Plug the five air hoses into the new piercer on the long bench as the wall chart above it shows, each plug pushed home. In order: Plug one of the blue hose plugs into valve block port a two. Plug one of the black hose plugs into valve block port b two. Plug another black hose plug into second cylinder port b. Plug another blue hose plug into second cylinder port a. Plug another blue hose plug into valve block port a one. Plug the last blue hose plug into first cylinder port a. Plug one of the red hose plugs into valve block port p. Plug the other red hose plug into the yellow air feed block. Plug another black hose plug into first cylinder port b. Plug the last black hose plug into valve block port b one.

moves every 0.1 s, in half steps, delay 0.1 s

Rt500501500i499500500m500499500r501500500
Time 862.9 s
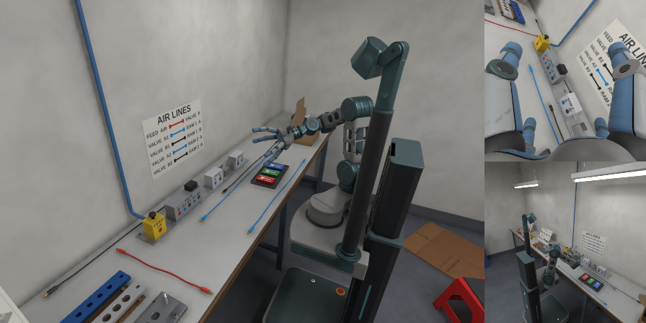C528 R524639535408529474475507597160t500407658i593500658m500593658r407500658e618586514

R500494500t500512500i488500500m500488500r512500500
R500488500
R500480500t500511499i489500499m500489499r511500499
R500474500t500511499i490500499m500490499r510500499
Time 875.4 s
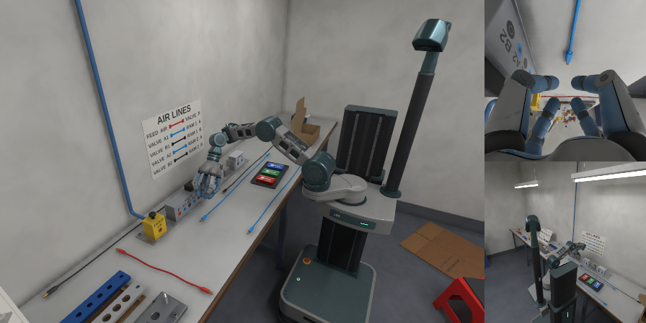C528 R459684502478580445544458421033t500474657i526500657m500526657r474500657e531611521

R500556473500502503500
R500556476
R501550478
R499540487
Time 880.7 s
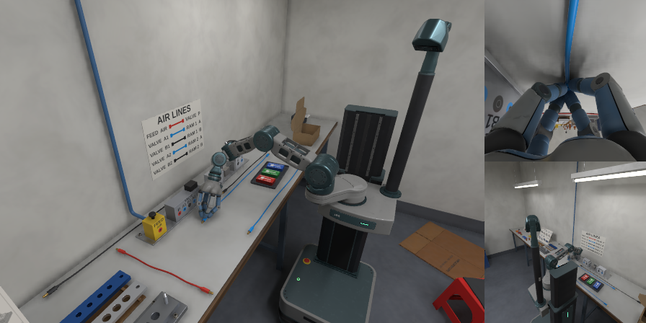C528 R459705495477580445543458420000t500491660i521500658m500509659r489500660e529619516

Rt500485498i503500499m500513498r489500497
Rt500483498i505500500m500517499r485500498
Rt500484499i506500501
Rt500493499r493500500
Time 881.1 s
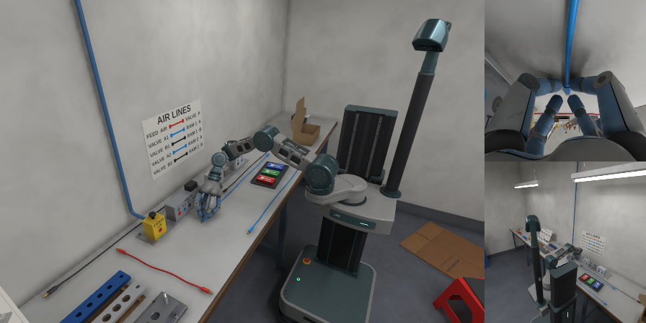C528 R459706495477580445543458420024t500478657i523500657m500521658r478500658e529619516

Rt500495500i504500501
Rt500497501i504500501
hold
Rt500497501i501500500m500498499r502500499
Rt500502499i494500498m500492497r508500497
Rt500506497i488500495m500486494r513500494
Rt500508496i485500493m500485493r514500493
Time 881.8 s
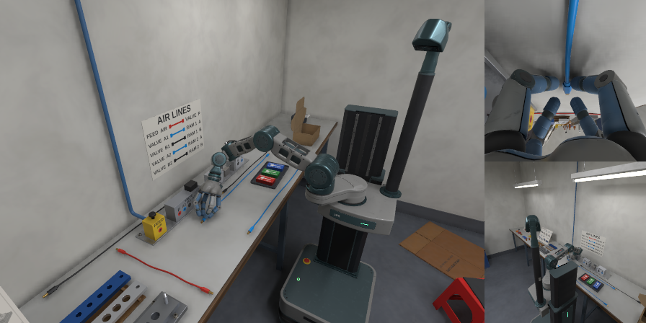C528 R459706495477581445543458420028t500475656i522500656m500522656r478500656e529619515

R500492500t500498502i506500502m500507502r493500502
R500480500m500512505r488500505
R502466501
R502450504t500498501i505500502r495500502
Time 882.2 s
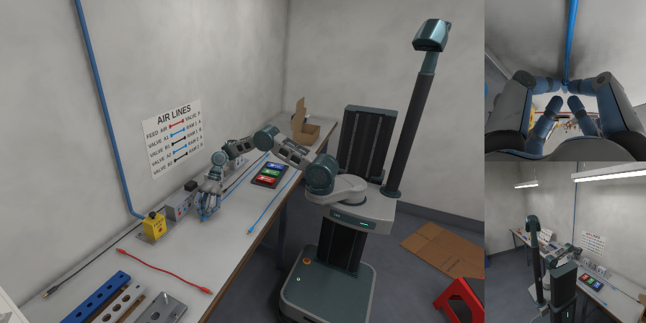C528 R459704495477581445543458420026t500476656i521500655m500521655r479500655e529618515

R503440507
R503438510498500499500
R505444511
R505454511
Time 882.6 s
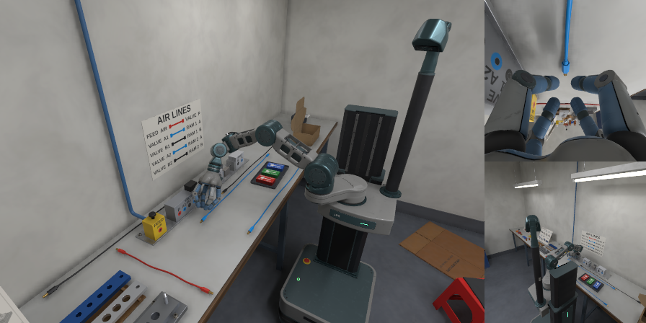C528 R459692496477581445543458420033t500474657i526500657m500526658r474500657e532612516

R503470507
hold
hold
R501500498500500500500
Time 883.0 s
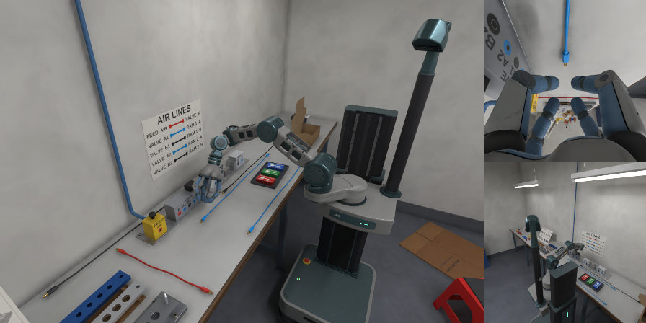C528 R460686498477580445543458420033t500474657i526500657m500526658r474500657e533609517

hold
hold
R497520493500496500500
R496538488500492500500
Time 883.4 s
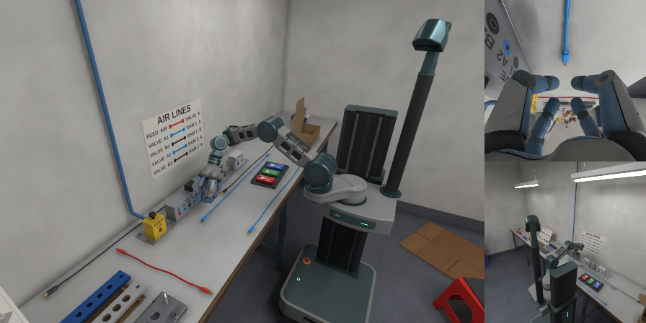C528 R460686498477580445543458420033t500474657i526500657m500526658r474500657e532610517

R494554484500490500500
R494560484499490502500
R494560484499492502500
R496554488502496501500
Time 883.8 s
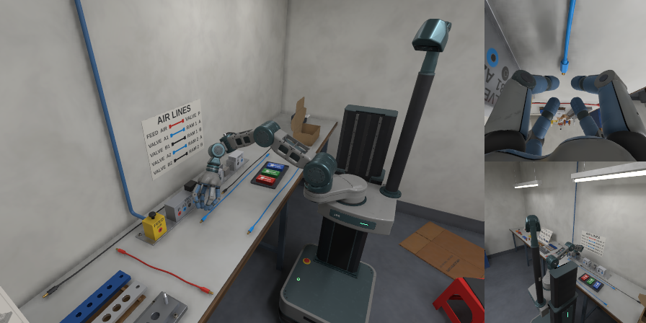C528 R459696494481580443548458423033t500474657i526500657m500526658r474500657e529616517

R499540494502498501500
R500528497
R500516500
hold
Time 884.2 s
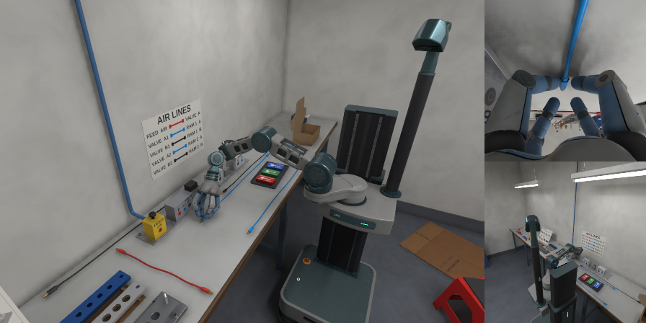C528 R458705493482580443550458425033t500474657i526500657m500526658r474500657e527621517

hold
Rt500504501i496500501m500495500r504500501
hold
Rt500504500i496500500m500495500r505500500
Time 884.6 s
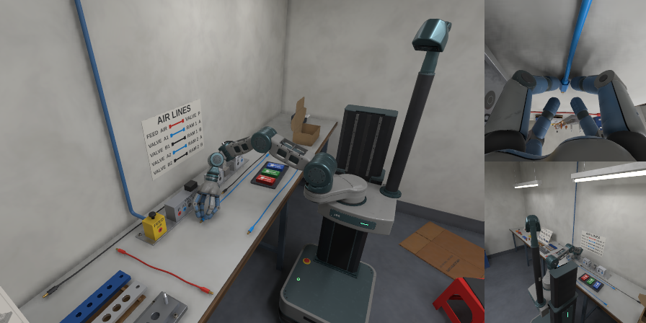C528 R458705493481580443550458424030t500476657i524500657m500525658r475500657e527621517

Rt500505500i495500500m500495500r506500500
Rt500506500i495500500m500495500r506500500
Rt500506500i495500500m500495500r506500500
R500500500t500507499i494500499m500495499r506500499
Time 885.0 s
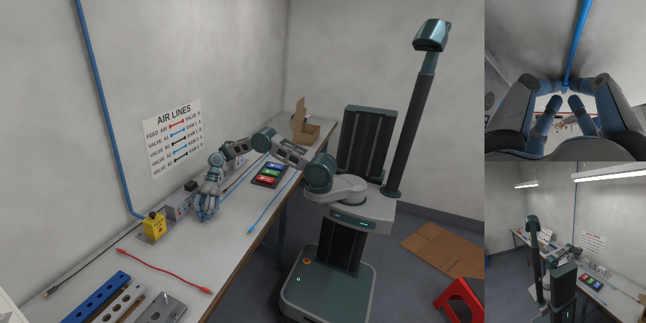C528 R458706493481580443550458424019t500481658i520500658m500519658r481500658e527621517

Rt500508499i492500499m500495500r506500500
Rt500509499m500495500r506500500
Rt500509498i491500498m500495500r505500500
Rt500511498i489500498m500495500r506500500
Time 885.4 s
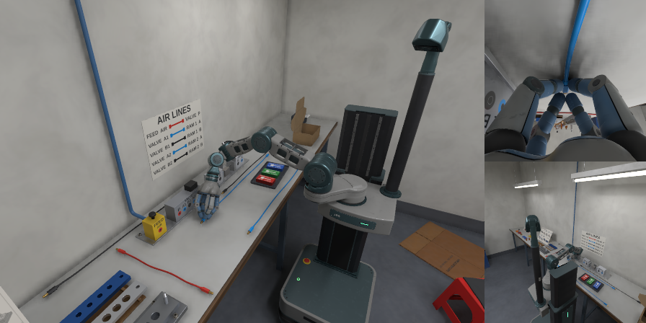C528 R458705493481580443550458424010t500483660i519500660m500513658r488500658e527621517

Rt500510497m500494500
Ri487500497m500494499r505500499
Rt500516493i481500491m500488494r513500493
Rt500528483i462500475m500469478r532500477
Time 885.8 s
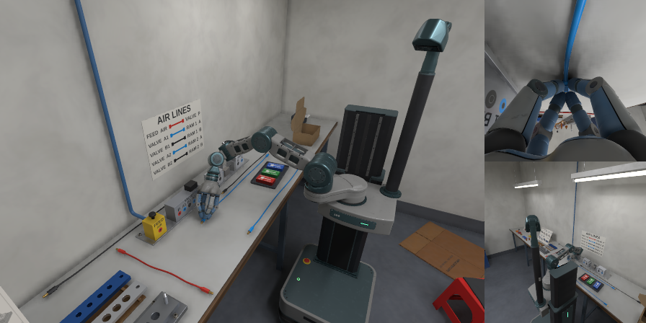C528 R458705493481580443550458424007t500485661i519500662m500511660r490500660e527621517

Rt500537474i450500460m500458464r544500463
Rt500541467i443500446m500451451r550500450
Ri444500447m500452452
Rt500541467i446500449
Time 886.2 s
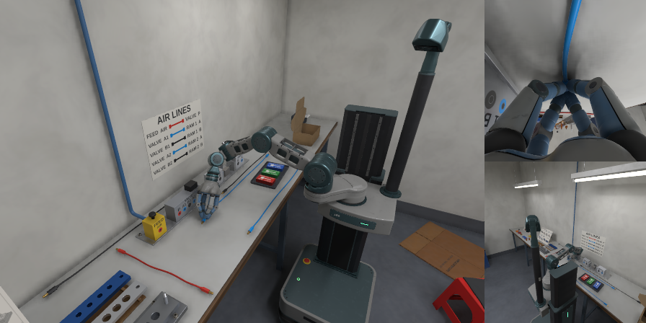C528 R458705493481580443550458424001t500488660i515500660m500508658r492500658e527621517

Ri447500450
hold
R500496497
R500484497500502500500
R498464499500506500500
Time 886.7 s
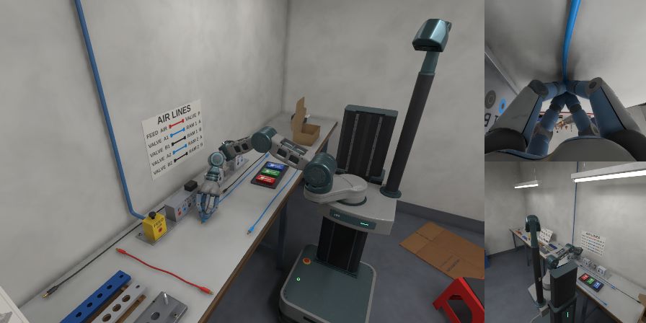C528 R458705493482580443550458424001t500488660i515500659m500508658r492500658e527621517

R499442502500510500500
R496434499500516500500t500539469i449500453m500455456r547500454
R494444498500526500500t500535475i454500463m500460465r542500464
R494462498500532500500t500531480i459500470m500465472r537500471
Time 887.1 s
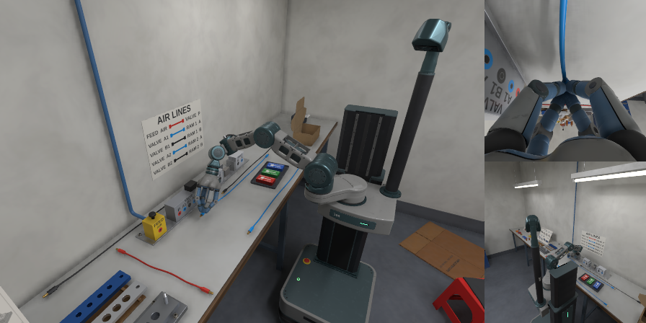C528 R458695493477580445544458421001t500489660i515500659m500508658r492500658e530613514

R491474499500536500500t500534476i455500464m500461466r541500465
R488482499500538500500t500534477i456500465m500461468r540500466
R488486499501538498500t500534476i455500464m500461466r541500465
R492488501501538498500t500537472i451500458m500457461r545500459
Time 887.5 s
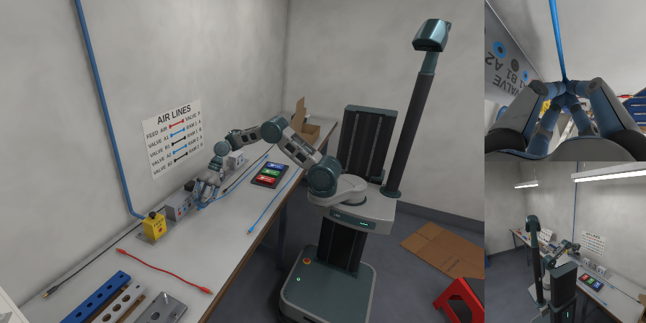C528 R455688493462580454519458411001t500488660i515500660m500508658r492500658e538604505

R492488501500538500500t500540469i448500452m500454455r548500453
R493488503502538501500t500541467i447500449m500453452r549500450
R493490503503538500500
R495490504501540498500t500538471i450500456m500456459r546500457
